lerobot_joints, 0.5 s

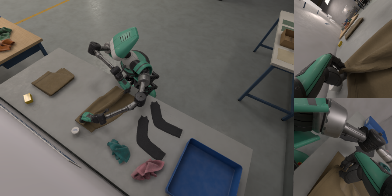R joints 142 -6 -91 88 130 -60 -18, 326 234 104, 5 -15 -99, -31 94 -16, 3, tips 16 40 123, 21 59 125, 4 58 125, -12 54 122, -27 56 109. L joints 111 49 -83 59 136 -60 -77, 734 248 55, 34 -25 -90, -28 89 -36, 3, tips 16 -40 122, 21 -59 124, 4 -59 124, -13 -55 122, -28 -57 109. Torso joints 90. Base. Camera 764 931 1161, -41 -40 -82, -75 66 5
{"right_j1.pos": 142.4, "right_j2.pos": -6.2, "right_j3.pos": -90.8, "right_j4.pos": 87.7, "right_j5.pos": 129.9, "right_j6.pos": -60.2, "right_j7.pos": -17.6, "right_grip.pos": 4, "right_thumb_x.pos": 15.8, "right_thumb_y.pos": 40.4, "right_thumb_z.pos": 122.8, "right_index_x.pos": 21.3, "right_index_y.pos": 59.4, "right_index_z.pos": 125.2, "right_middle_x.pos": 4.0, "right_middle_y.pos": 58.4, "right_middle_z.pos": 125.0, "right_ring_x.pos": -12.5, "right_ring_y.pos": 54.2, "right_ring_z.pos": 121.6, "right_little_x.pos": -27.5, "right_little_y.pos": 55.9, "right_little_z.pos": 109.4, "left_j1.pos": 110.7, "left_j2.pos": 48.8, "left_j3.pos": -83.1, "left_j4.pos": 58.7, "left_j5.pos": 135.6, "left_j6.pos": -59.7, "left_j7.pos": -76.9, "left_grip.pos": 4, "left_thumb_x.pos": 16.1, "left_thumb_y.pos": -40.5, "left_thumb_z.pos": 121.9, "left_index_x.pos": 21.0, "left_index_y.pos": -58.7, "left_index_z.pos": 124.5, "left_middle_x.pos": 4.1, "left_middle_y.pos": -59.2, "left_middle_z.pos": 124.2, "left_ring_x.pos": -12.7, "left_ring_y.pos": -55.5, "left_ring_z.pos": 121.6, "left_little_x.pos": -27.6, "left_little_y.pos": -57.0, "left_little_z.pos": 108.8, "t1.pos": 89.8, "forward.pos": 0.0, "left.pos": 0.0, "turn_left.pos": 0.0}

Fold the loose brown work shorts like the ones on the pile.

{"right_j1.pos": 138.8, "right_j2.pos": -13.9, "right_j3.pos": -92.0, "right_j4.pos": 82.5, "right_j5.pos": 124.8, "right_j6.pos": -60.5, "right_j7.pos": -15.4, "right_grip.pos": 0, "right_thumb_x.pos": 16.4, "right_thumb_y.pos": 49.2, "right_thumb_z.pos": 119.5, "right_index_x.pos": 20.9, "right_index_y.pos": 51.9, "right_index_z.pos": 122.5, "right_middle_x.pos": 4.1, "right_middle_y.pos": 55.1, "right_middle_z.pos": 123.7, "right_ring_x.pos": -12.4, "right_ring_y.pos": 54.3, "right_ring_z.pos": 122.0, "right_little_x.pos": -27.4, "right_little_y.pos": 55.9, "right_little_z.pos": 109.4, "left_j1.pos": 105.0, "left_j2.pos": 51.6, "left_j3.pos": -78.6, "left_j4.pos": 60.1, "left_j5.pos": 141.5, "left_j6.pos": -57.2, "left_j7.pos": -82.4, "left_grip.pos": 0, "left_thumb_x.pos": 16.7, "left_thumb_y.pos": -46.4, "left_thumb_z.pos": 119.8, "left_index_x.pos": 20.7, "left_index_y.pos": -53.2, "left_index_z.pos": 122.6, "left_middle_x.pos": 4.2, "left_middle_y.pos": -57.3, "left_middle_z.pos": 123.4, "left_ring_x.pos": -12.7, "left_ring_y.pos": -55.2, "left_ring_z.pos": 121.6, "left_little_x.pos": -27.6, "left_little_y.pos": -57.0, "left_little_z.pos": 108.8, "t1.pos": 88.8, "forward.pos": -0.1, "left.pos": 0.1, "turn_left.pos": 0.0}
